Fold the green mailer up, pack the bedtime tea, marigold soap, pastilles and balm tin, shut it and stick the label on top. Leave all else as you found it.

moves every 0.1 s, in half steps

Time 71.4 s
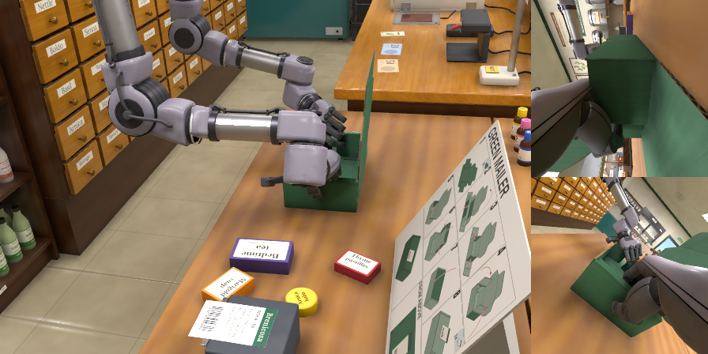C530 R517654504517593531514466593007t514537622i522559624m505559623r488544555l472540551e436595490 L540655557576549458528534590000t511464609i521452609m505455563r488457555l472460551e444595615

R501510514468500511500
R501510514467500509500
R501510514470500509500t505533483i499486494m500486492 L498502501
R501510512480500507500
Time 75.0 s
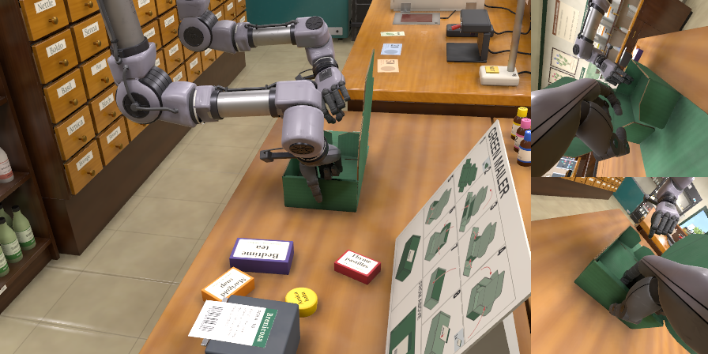C530 R518655505515599500519497598013t515532625i522561625m505560625r489539563l473537559e435595506 L535643569533584458528534590012t515474609i522437609m505457573r489459564l473462558e451595622

Rr500501509 L516528597519492550500t501510501i501490500m500500501r500501502
Rr500501509 L518550590522490544500t500509501i501491500l500500501
Rr500501509 L521558581521490536500t500505499
Rr500502509 L516548560516492526500t500501499
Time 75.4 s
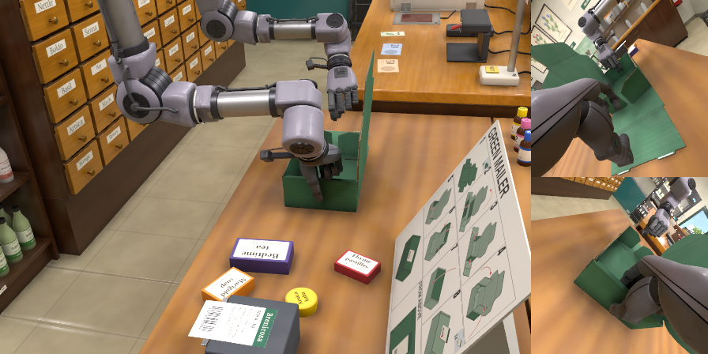C530 R518655505515599500519497598013t515532625i522561625m505560625r489539564l473537559e435595506 L538653589505596472511527596028t515484609i523426609m505457574r489460566l473462559e464592631

Rr500502510 L511532539512494516500t500499499
Rr500503510 L504516519t500498500
L500504507t500499500
hold
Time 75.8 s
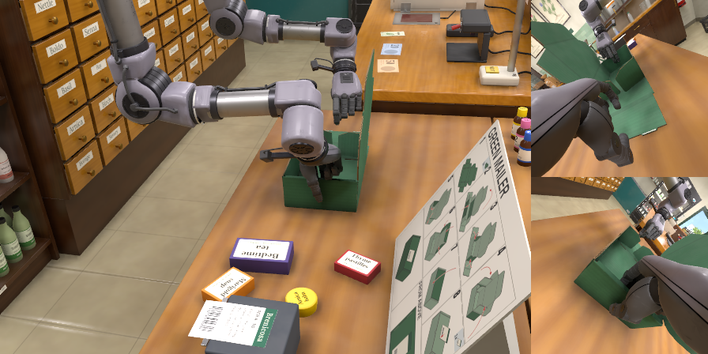C530 R518655505515599500519497598013t515532625i522561625m505560625r489539565l473537559e435595506 L539657594498597477507523597027t515483608i524425609m505457574r489460566l473462560e468591631

hold
Rr500503509
hold
L501500504
L502500506
hold
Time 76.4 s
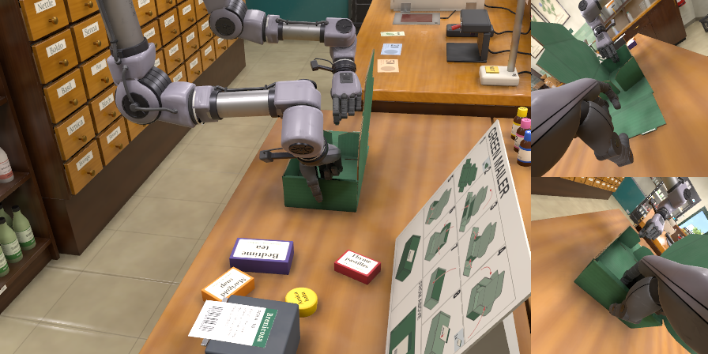C530 R518654504515599500519497598013t515532625i522561625m505560625r489539565l473537559e435595506 L539657595499597477507523597027t515483608i524425609m505457574r489460566l473462560e468591631

Rr500504509
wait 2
R500518507 L504500505 B499500500
R507520510 L507500507 B497500498
R514520512499498506500r500502509 L513500511501498502500 B494499496
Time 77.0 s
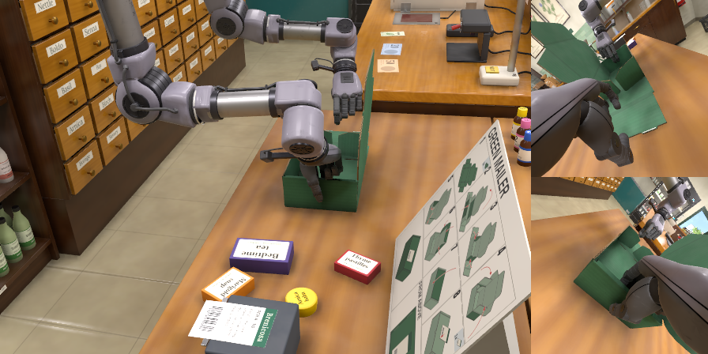C530 R518655505515599500519497598013t515532625i522561625m505560625r489540565l473537559e435595506 L540657595499597477507523597027t515483608i524425609m505457574r489460566l473462560e469591632

R519518513499496506500 L515500514 B491498494
R524518512 L518498514500498500500 B489497493
R528518515500496507500 L521500515502496499500 B487497492
R529518513 L523500515502496499500 B486497492
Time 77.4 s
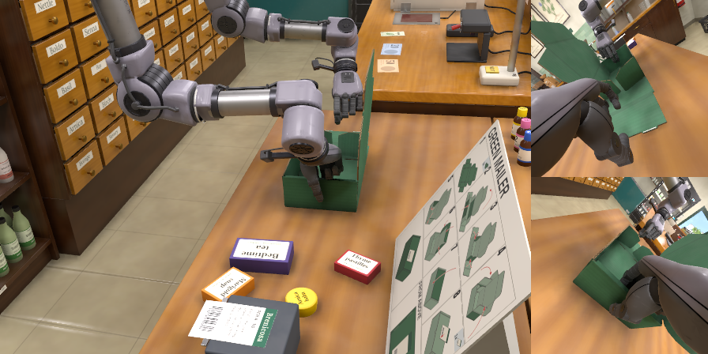C530 R518654505515599500519497598013t515532625i522561625m505560625r489540565l473537559e436594507 L540657595498597477507523597027t515483608i524425609m505457574r489460566l473462560e470590631

R527518513499496506500 L521500515 B487497492
R524520512499496506500r500501509 L519500513500498500500 B489497493
R517520510 L514500509 B491498494
R510520507499498506500 L510500507500498500500 B493499496
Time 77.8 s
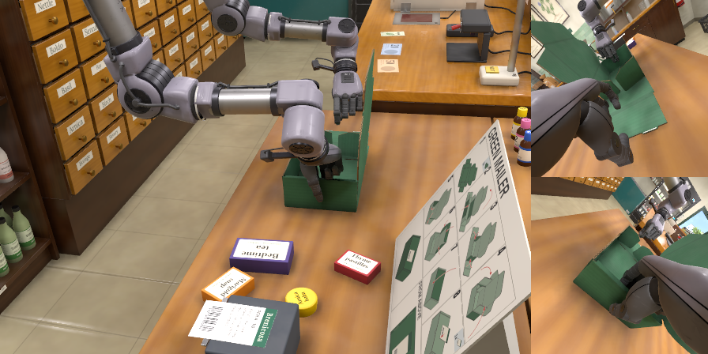C530 R518654505515599500519497598013t515532625i522561625m505560625r489540566l473537559e436593507 L540657595498597477507523597027t515483608i524425609m505457574r489460566l473462560e470588630

R502520506r500501508
L500500503
R494520505
Rr500501508
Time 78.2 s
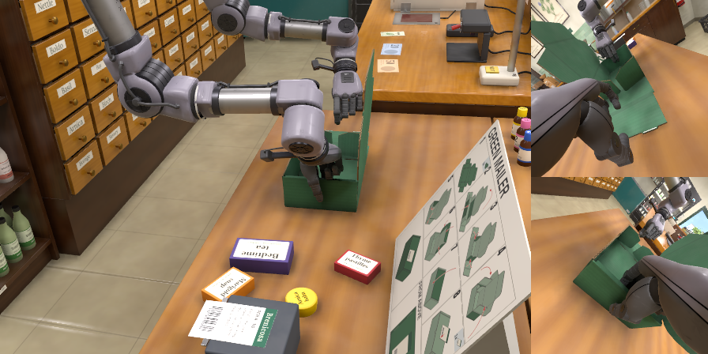C530 R518654505516599500519497598013t515532625i522561625m505560625r489540566l473537559e436593508 L540657595498597477507523597027t515483608i524425609m505457574r489460566l473462560e470588630

Rr500501508
hold
Rr500501507
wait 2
R499510506500500503500 L500500503
R499516508501500504500
R497520510500498507500 L501500504
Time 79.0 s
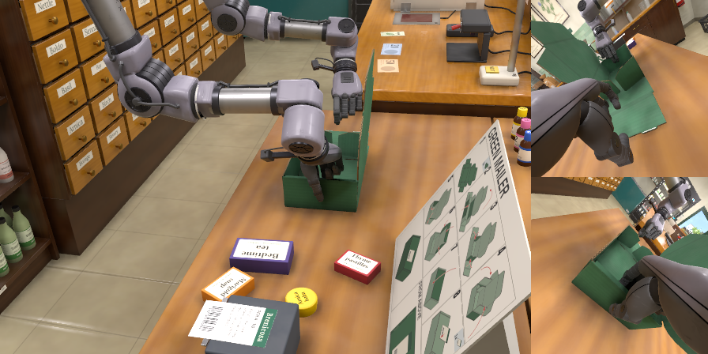C530 R519655505516599500519497598013t515532625i522561625m505560625r489539566l473537559e436593508 L539657595498597477507523597027t515483608i524425609m505457574r489460566l473462560e470588630

hold
Rr500502507
Rt501501499 L498500504
Rt501502499 L498502504
L496520501
Rr500502508 L495536496
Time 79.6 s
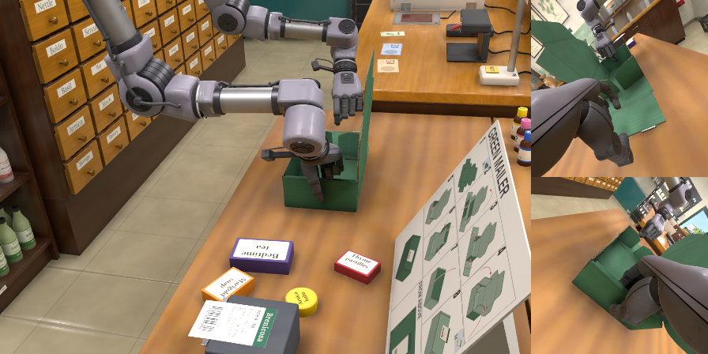C530 R519655505515599500519497598014t515532624i522561625m505560625r489539565l473537559e437592508 L539659595498597477507523597027t515483608i524425609m505457574r489460566l473462560e471588630

L495534494
L498522497
Rt500503499 L498510497
Rr500503508 L496504495
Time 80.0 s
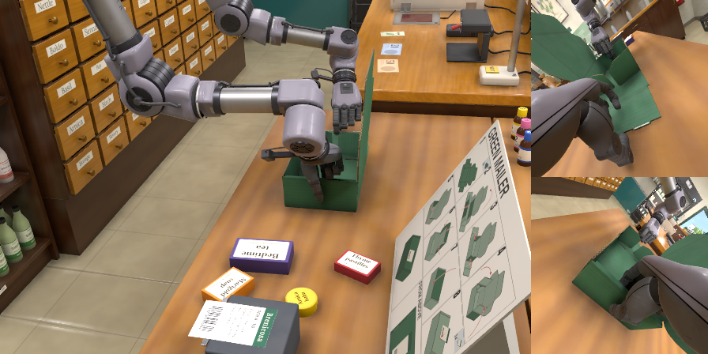C530 R519655505515599500519497598013t515532624i522561625m505560625r489539565l473537559e437592508 L539664593498597477507523597027t515483608i524425609m505457574r489460566l473462560e472588627

L495502494
L494502492
Rr500503509 L496502491
Rt501503500 L495502494
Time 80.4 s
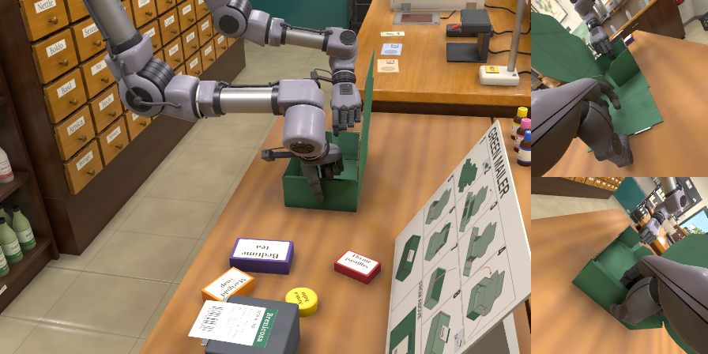C530 R519655505515599500519497598013t515532624i522561625m505560625r489539564l473537559e437592508 L538664592498598478507522597028t515484608i524425609m505457574r489460566l473462560e471589626

hold
Rt501504500 L496502495t501498500
Rr500503510 L496500495t501497500
L496498495
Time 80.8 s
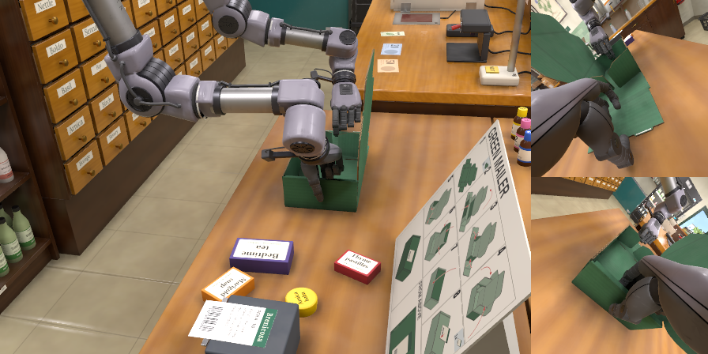C530 R519655505515599500519497598013t515532625i522561625m505560625r489540565l473537559e437592508 L538664591499598478507522597029t515485609i524425609m505457574r489460566l473462560e471589626

Rt500504499 L498496497t501496500
L498494497
Rt500504499r500502509 L498492497t501494499
L498490497
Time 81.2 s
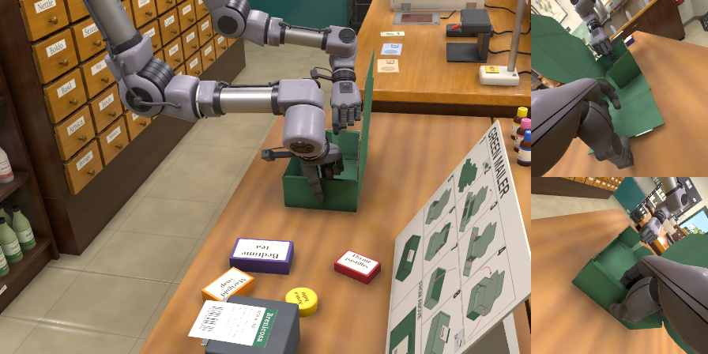C530 R519655505515599500519497598013t515533625i522561625m505560625r489540565l473537559e437592508 L538662591498598478507522597030t515486609i524425609m505457574r489460566l473462560e471589626

L498490497
L496488495t501497500i500501500
L495482494t501495499i500504499m500500499r500500499l500500499
L495476489t501490498i499509497m500500497r500500497l500500497
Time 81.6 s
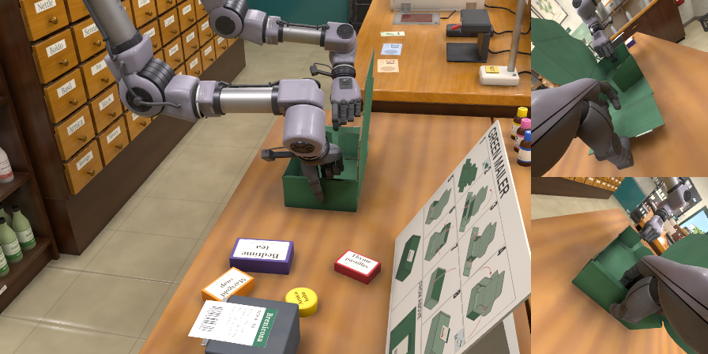C530 R519655505515599500519497598013t515533625i522561625m505560625r489540565l473537559e437592508 L538659591499598478507522597029t514486610i523427609m505457574r489460566l473462559e469589627

Rt500504498 L495470486t502482496i499514495
Rr500501510 L495472486t503477494i499515493m500500497r500500497
L495484489t501496499i501493503m500500503r500500502l500500502
L495496489t501499500
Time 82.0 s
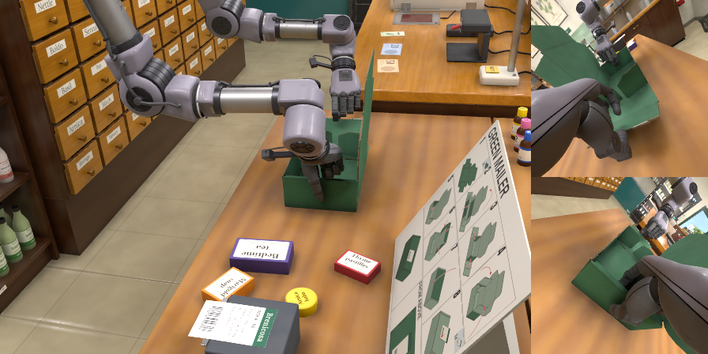C530 R519655505515599500519497598014t515532624i522561625m505560625r489539565l473537559e437592508 L538654589499598478507522597019t515480607i523435607m505457572r489460564l473462558e466590628

Lt500503501
Rt501506499 Lt501499501l500500501
hold
L495500494t501498500i500502500
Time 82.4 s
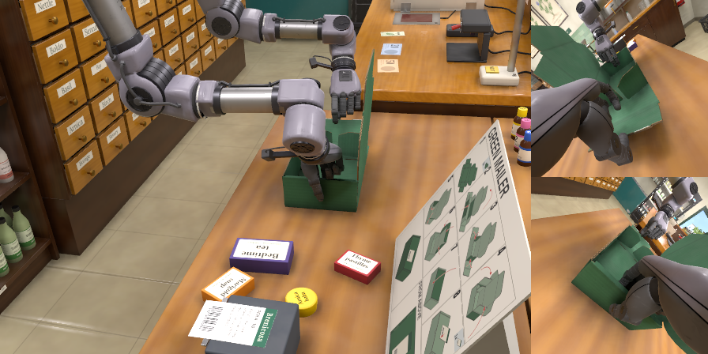C530 R519655505515599500519497598013t515532624i522561625m505560625r489539566l473537559e437592508 L538654589499598478507522597026t515482609i523427610m505457574r489460566l473462559e466590628

L492490486498504501500t501495499i500503499m500500499
Rr500503509 L488480477498510501500t501493499i500504499m500500497r500500498l500500498
Rt500506499 L487476468496514501500t501493499
L484478464494516502500t501493499m500500497r500500497l500500498
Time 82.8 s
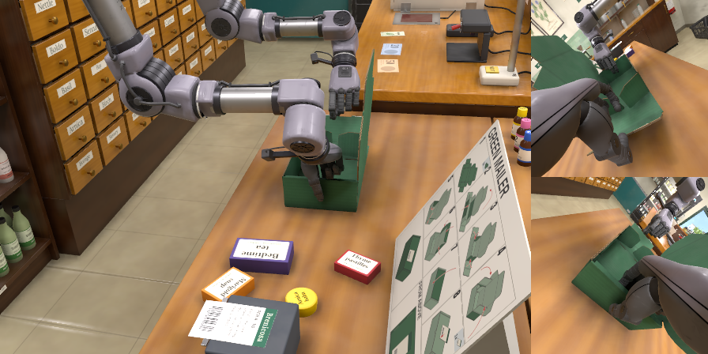C530 R519655505515599500519498598013t515532625i522561625m505560625r489539566l473537559e437592508 L536649584497597477515523596023t515481608i523431609m505457572r489460564l473462558e466590626

L485488462492514503500t501492499i500502499
L484500464492512503500t501493499i500503499m500500498l500500498
Rt500506498 L487514475494508502500t501494500i500503499r500500499
L489522485496506501500t501496501i500503499m500500498r500499498l500499498
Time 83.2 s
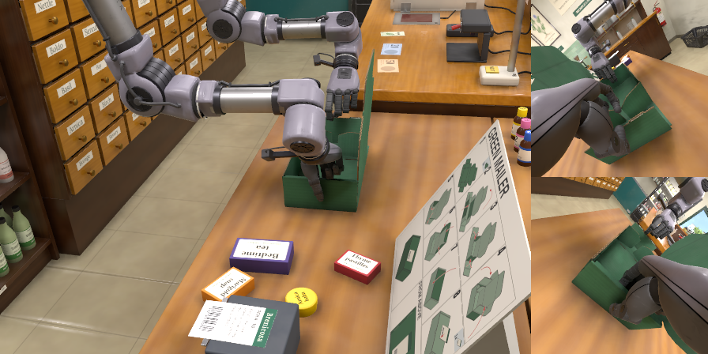C530 R519655505515599499519498598013t515533624i522561625m505560625r489539566l473537559e436592508 L534648578494596473522527594010t516470603i523433608m505457570r489460562l473462556e468591621

Rr500502508 L493524497t500498503i500504500
L495524506t500500504i500504499m500500498
L501510509t500496500i500505499r500500499l500500499
L503502510498500501500t500494499i499506499
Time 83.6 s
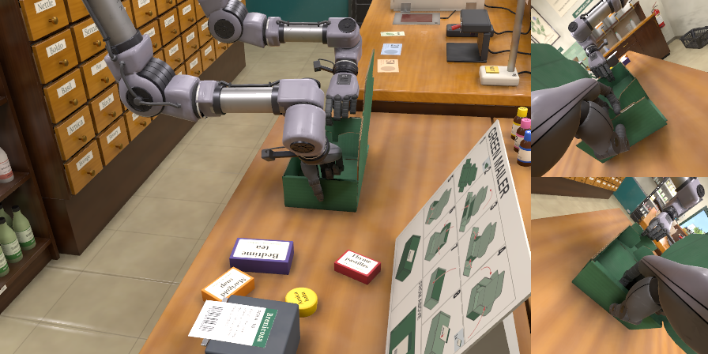C530 R519655505515599499519498598013t515533624i522561625m505560625r489540566l473537559e437592508 L534652578493596473523528593006t516469606i522439607m505457568r488459560l473461555e469591620

L503500510t500493498i499506499
R495516506502500506500t500504499i500502500m500503500 L503498510t500493498i499506499
R495510504505500506500t501503499i500503500 L503498508t501493498i500505498m500499500
R496502501507500507500m500502500 L502498506t501493498i500505499
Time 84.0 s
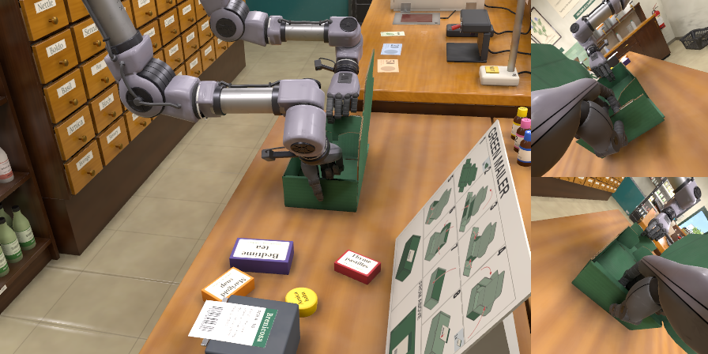C530 R518654505514599501519496598015t515533624i522563625m505563625r489540567l473537559e437593508 L534651580493596472523529593000t516463605i522445605m505456567r488459560l473461554e470590621

R498494497509500506500t501500499i500504500m500504500 Lt501492498i500505499
R499484496510498507500t500500499i500501500m500501500 Lt501492498i500506499m500500499r500500499
R500464493514498505500t500496499i500504500m500504500r500501504 Lt501490496i500507497
R500444493516500501500t500496499r500500501 Lt501489495i499508496l500499499
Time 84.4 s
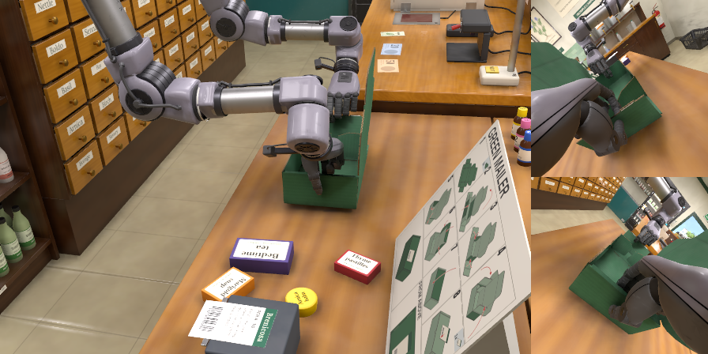C530 R518648504511599510519488597022t515529624i522566625m505566625r489541574l473537559e438593503 L534651580493596472523529593000t516462607i522447607m505456567r488459559l473461554e470590622

R492440503520500500500t500497500r500500497 Lt501488494i499509495m500500499r500499499
R483446514523502501500i500499500m500498500r500499493 Lt501487494i499510495
R471460528524506502500t500499501i500497500m500495500r500499493 Lt502487493i499511494
R460478541524508505500i500496500 Lt502486492m500500499r500500499l500500499
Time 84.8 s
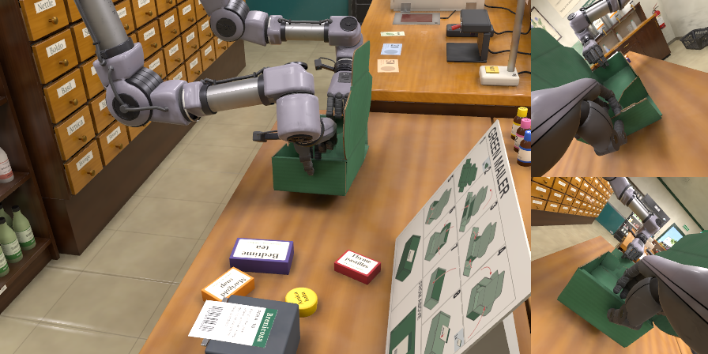C530 R513637509511596526522473594026t515523624i522565625m505564625r489541567l473537559e432594500 L534651580493596472523529593000t516461607i521447607m505456566r488458558l472461553e470590621

R457490546522508504500t500501500i500496500m500495500 Lt502484492i499512493
R459498546523506501500i500496500m500495500
R463504544523502498500i500496500m500495500 Lt503483490i499513491m500500499
R468508541522500496500t500504499i500496500m500495500
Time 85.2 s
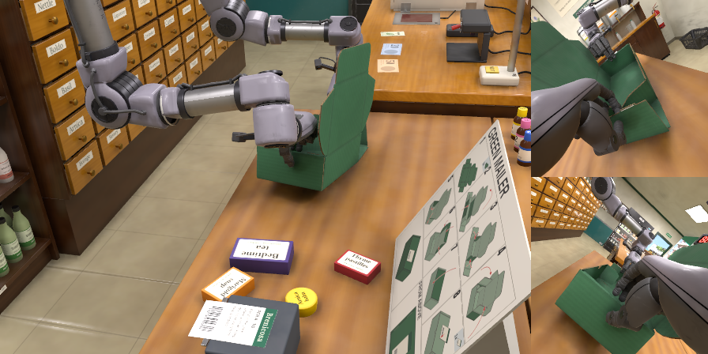C530 R505636518511592538525460588026t515519625i522561625m505559625r489540567l473537559e422595502 L534651580493596473523528593000t515461608i521447609m505456565r488458558l472461552e470590621

R476514535516500496500t500504499i500496500m500495500 Lt504481489i499515488r500499499l500499499
R487518529i500496500m500495500 Lt505481489i499517487m500499499
R496520522502500499500t500505499i500496500m500495500
R503522518497500500500t500506500i500496500m500496500 Li499519485r500500499
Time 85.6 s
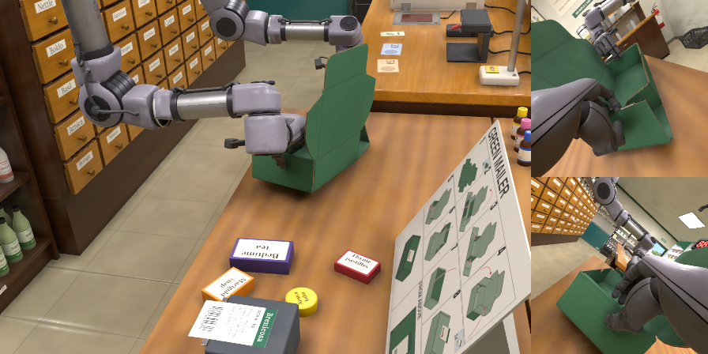C530 R502640524513589544525454585026t515513625i521556625m505552625r489540567l473537559e417596505 L535651581493596473523528593000t513461607i522445611m505455564r488457557l472460551e470590622

R505526514496500501500t500506500i500496500
R504528512496500501500t500506500i500496500 L496498495
R504524509t500512499i500499499m500498499r500500499 L495480489
R503518508498498501500t500517498i500499499m500497498r500500498l500500499 L492460479i499520482m500500499
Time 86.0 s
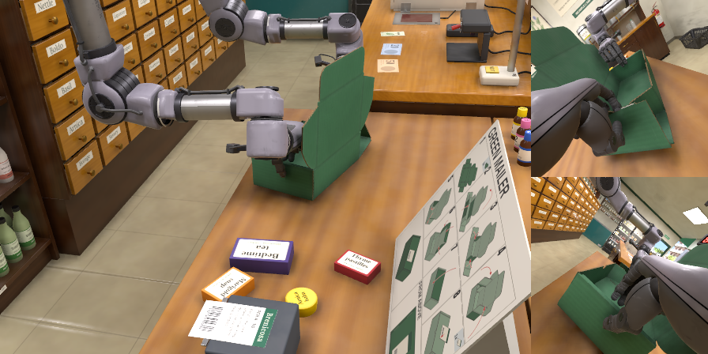C530 R502645525512590541525457587026t516510625i521552625m505550625r489540566l473537559e419595508 L535648580494596473523527593000t513462606i522445611m505455564r488457556l472460551e469590622

R505510506r500500497l500501498 L490450465
L486450453500500500500t507482493l500500499
Rr500500498 L485458444503500500500t505487498i499519484
Rt500514499i500498500m500498500l500500499 L483466438504500499500t503494504i499516486
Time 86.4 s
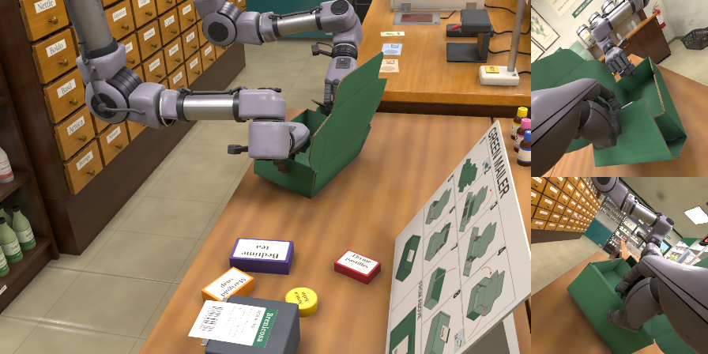C530 R502645526511590541525457587012t516523624i521552624m505548623r489540563l473538557e420595509 L532638570494597475523526594000t516446595i521448610m505455563r488457556l472460551e465592617

R502500499499500498500t500509499i500497500m500497500r500500499l500500499 L483476436506500498500
R502500499t500509499i500495499m500496500r500500499 L482486437507500500500t501499507i499517486
Rt500510498i499493498m500495499r500501498l500500498 L485492444506500501500
Rt500512497i499492497m500495498 L490496455504500499500t501499507i499517485
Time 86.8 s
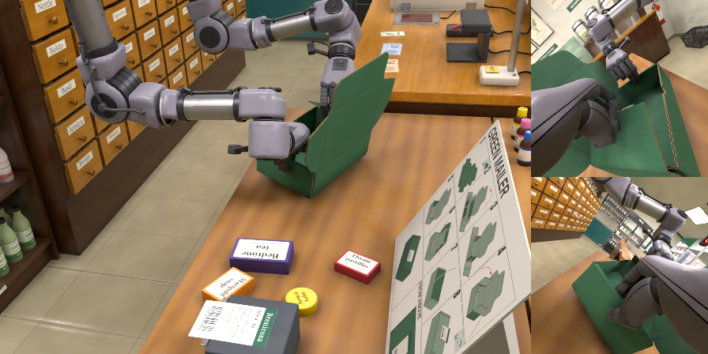C530 R502645526512591541525458587008t516525624i521551625m505545624r489541561l473538556e420595509 L529635558494598479523521595000t517443595i521451610m505455563r488457556l472460550e462593603

Rt500515497i499491498r500501498 L494498475
Rt500517496 L497500492t501498505i499516486
Rt500519495i499492497l500501499 L500502507498500501500t500508510i500506492m500500502r500501502l500501502
Rt500521495i499490496 L504502519497500502500t499524514i501487500m500501507r500502506l501503505
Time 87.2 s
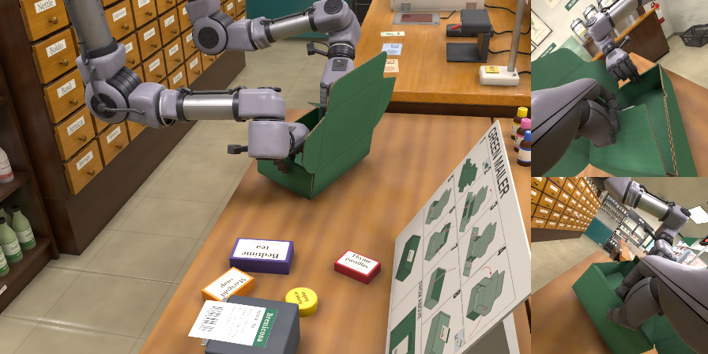C530 R502645526511591540525458587008t516523624i521550625m505543623r488542560l473539554e420595509 L529635557495598479524521595000t517443595i521450610m505455564r488458557l472460551e461593600

Rt500522494m500497498 L507502530494500502500t495536515i502476501r500502506l500502505
Rt500523494i499490496 L508502536t498542514i503471500r500501506l500501505
Rt501524493i499489495m500496497r500500499 L508504536496498501500t500532505m500500505r500501505l500500505
Rt503525493m500494497 L510506535494498502500t503522501i501492500m500501505
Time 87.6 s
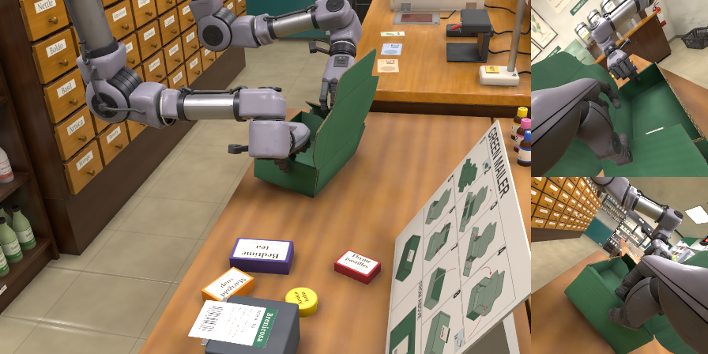C530 R502646526511591540525458587008t514524624i521549625m505544624r488542560l473539554e420595509 L530635563494597476523524594028t515482609i524423611m505456570r489460564l473462557e463593609

Rt503526492i499489495m500493496l500500499 L510508537494500502500t502514500
Rt504527491i499489495 L509510540496500501500
Rt504526492i499488495m500490494r500500499 L510508542496500501500t500502499
Rr500501498l500501499 L509502540494500502500t500499499
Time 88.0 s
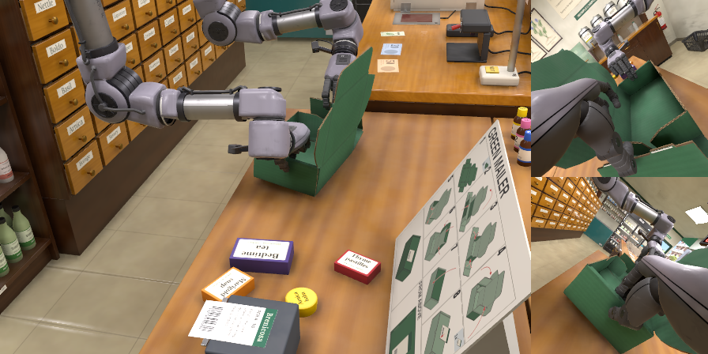C530 R502645526512591540525458587006t514526624i521550625m505545625r488542559l473539553e420595509 L533637573493596472523528593041t516495610i524421611m505457574r489460566l473462560e465592618

Ri499487494m500489493l500501498 L510484537490500503500t500497499
Rr500501498 L510470537485500503500t500495498
L511472553484500504500t500495498
L515484573482500506500t499495499
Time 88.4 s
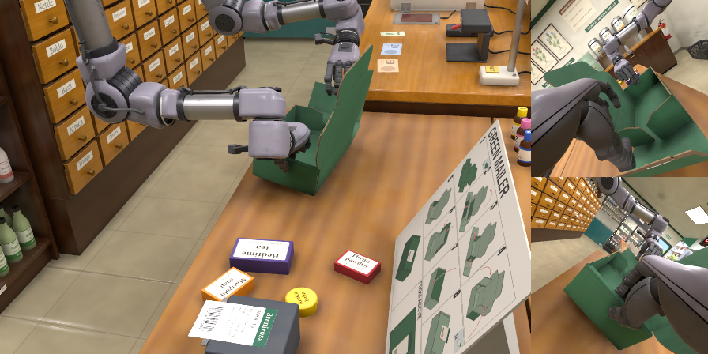C530 R502645526512591540525458587005t515526624i520548624m505545624r488543556l472540551e420595509 L535631583491592462522539589034t516488609i524421611m505457574r489460566l473462560e469589631

L518500590482500506500t499497500
L520510599481500504500
L517512586484500504500t500499501
L512510561488500504500
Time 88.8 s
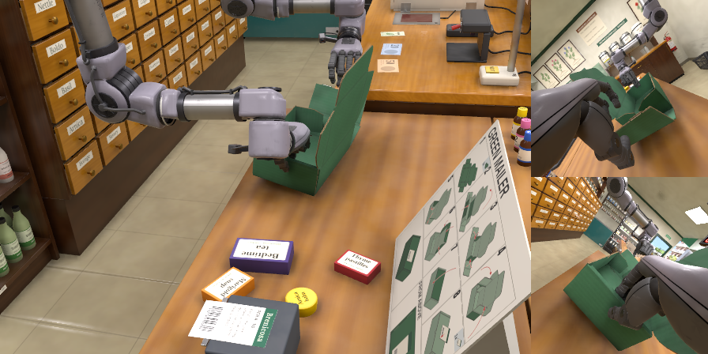C530 R502645526512591540525458587005t515526624i520548625m505545624r488543556l472540551e420595509 L538633602488586450520551583032t515486610i524421611m505457574r489460566l473462560e476581644

L505506528
L501502509
Rt505526491i499489495r500500499
hold
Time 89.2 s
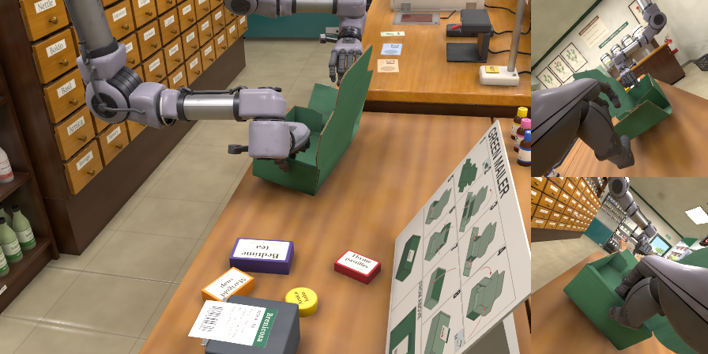C530 R502645526512591540525458587005t515526624i520548625m505545624r488543556l472540551e420595509 L539633604487585449520552583032t516486610i524421611m505457574r489460566l473462560e478579645

hold
hold
L499502498
R502498499 L500502497
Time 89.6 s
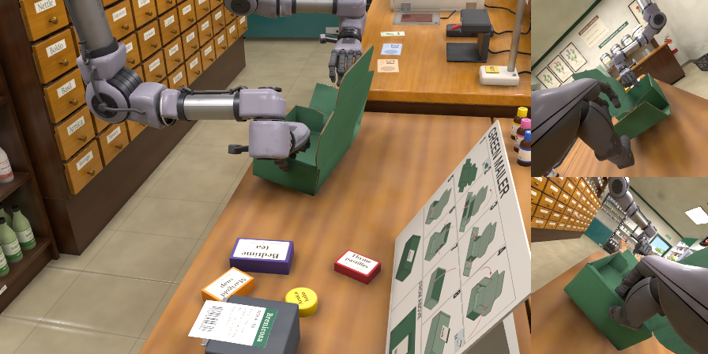C530 R502645526512591540525458587005t515526624i521548625m505545624r488543555l472540551e420595509 L539633604487585449520552583032t516486610i524421611m505457574r489460566l473462560e478579645

hold
hold
hold
hold
Lt500501503i500497505m500500504
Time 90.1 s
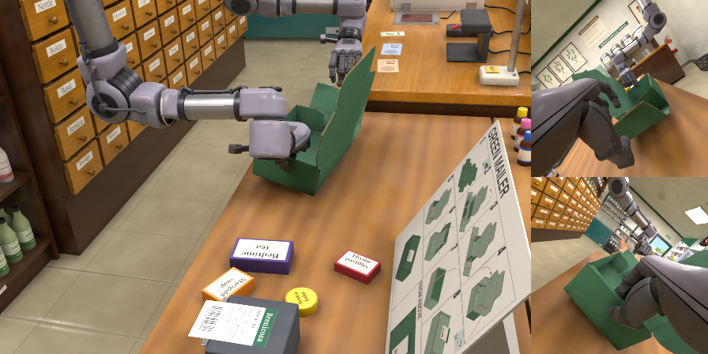C530 R502645526511591540525458587005t515526624i521548625m505545624r488543555l472540551e420595509 L539633604487585449520552583032t516486610i524421611m505457574r489460566l473462560e478579645

Lt500508510i501489512m500495522
Lt499518514i502479514m500472544
Lt500522510i502481508m500448544
Lt500518503i501486501m500447528
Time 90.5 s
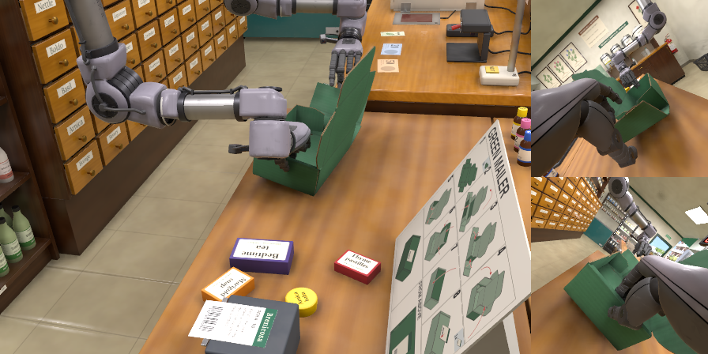C530 R502645526511591540525458587005t515526624i521548625m505545624r488543555l472540551e420595509 L539633604487585449520552583071t515503624i525400626m505433617r489460566l473462560e478579645

Lm500462508
Lt500504499m500482500
hold
Rt504525492m500488492
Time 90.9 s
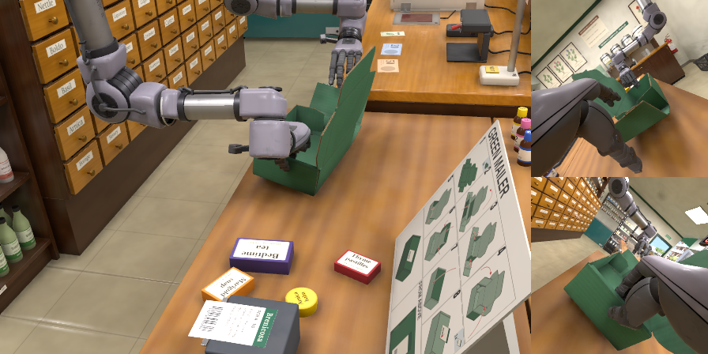C530 R502645526511591540525458587005t515526624i521548625m505545624r488543555l472540551e420595509 L539633604487585449520552583096t515512623i526394624m505395625r489460566l473462560e478579645

Lm500499500
R505498494499498498500
R512494486498496497500
R525498472497490492500
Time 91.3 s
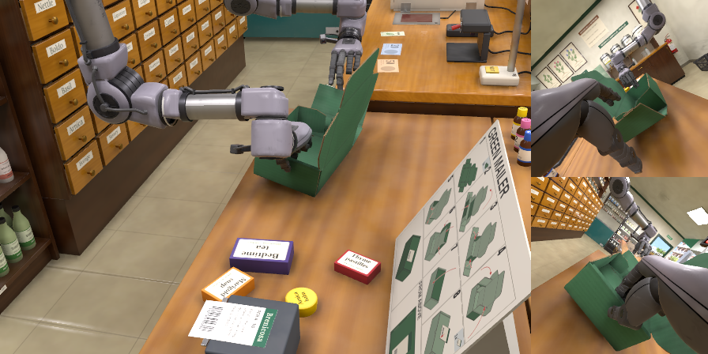C530 R504645524512591540523459588005t516526624i521548625m505545624r488543555l472540551e421595508 L539633604487585449520552583096t515512623i526394624m505394625r489460566l473462560e478579645

R534504461495486489500
R538504453492484489500t504527491i499488495
R536506454492484489500t504530489i499486494m500486491
R534508458495486489500t505533487i499484492m500485489
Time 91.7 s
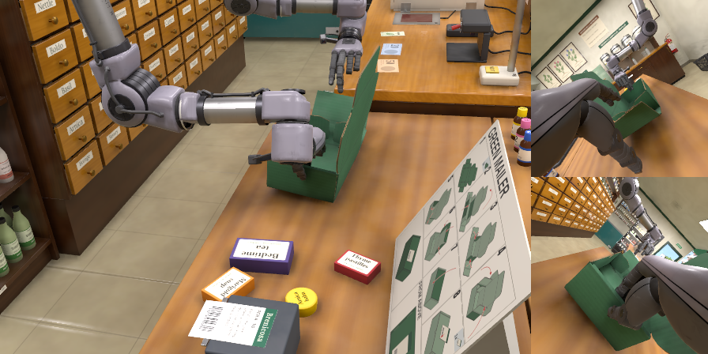C530 R511646515515592536509462592005t516526624i521548625m505545624r488543555l472540551e431594499 L539633604487585449520552583096t515512623i526394624m505394625r489460566l473462560e478579645

R534508461496488491500t505535486i499483492m500484489
R529508465494490492500i499484492
R523508471495492494500
R514508482498494497500
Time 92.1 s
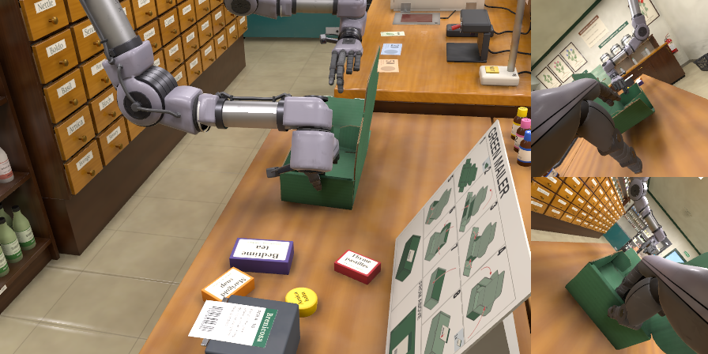C530 R518648508517592535500465594004t516526624i520547625m505544624r488543555l472540551e440591493 L539633604487585449520552583096t515512623i526394624m505394625r489460566l473462560e478579645

R506508491
hold
hold
hold
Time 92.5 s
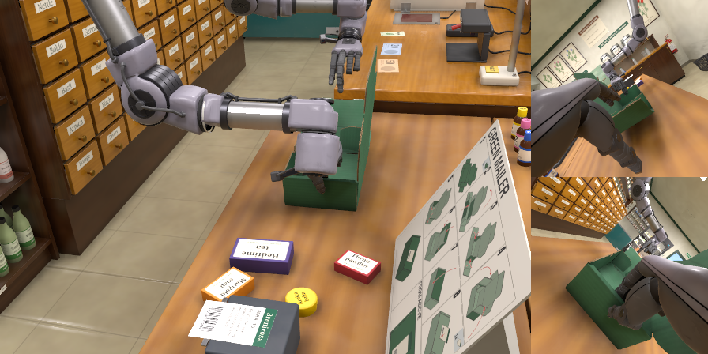C530 R519649506518592534498466594004t516527624i520548625m505544624r488543555l472540551e442591493 L539633604487585449520552583096t515512623i526394624m505394625r489460566l473462560e478579645

Rt503526492i499488495m500488493
Rt501509498i500496498m500496497
Rt500499500i500500499m500500499
Ri500501500m500501500
Rt500501499i500502500 L500500500
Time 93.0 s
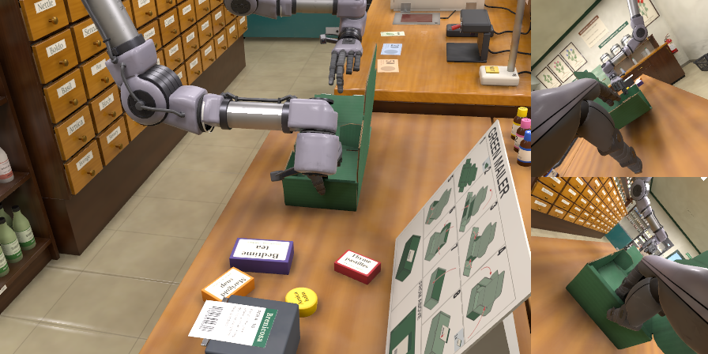C530 R519648506518592534498466594008t516523624i520548625m505544623r488543555l472540551e442591493 L539633604487585449520552583096t515512623i526394624m505394625r489460566l473462560e478579645

Rt500501499i500505501m500502500
R500504500500500500500t500499499i500505500m500504500
Rt500498500i501509499m500510501r500499503l500499502
R498502501t500495500i502520497m500515501r500499505l500499504
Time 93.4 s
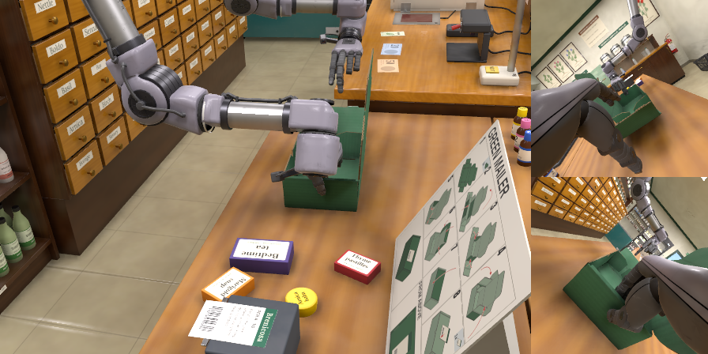C530 R519649506518592534498466594012t515522623i521550625m505548624r488543555l472540551e442591493 L539633604487585449520552583096t515512623i526394624m505394625r489460566l473462560e478579645

Rt500494501i502520500m500520501r500499505l500499504
Rt500493501i502516502m500519501r500499506l500499505
Rt500492501i501510502m500516501r500499505l500499504
Rt500495500m500509500r500499505l500499503
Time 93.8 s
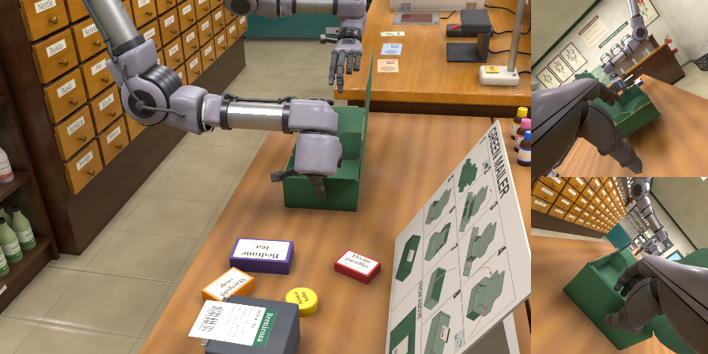C530 R519649506518592534498466594043t515514625i523573625m505572625r489541563l473538558e442591493 L539633604487585449520552583096t515512623i526394624m505394625r489460566l473462560e478579645

Rt500498500l500499502
Rt500501500
Rt500502500i500501500
Rt500503500
Rt500503500
Rt500503500
Rt500503500
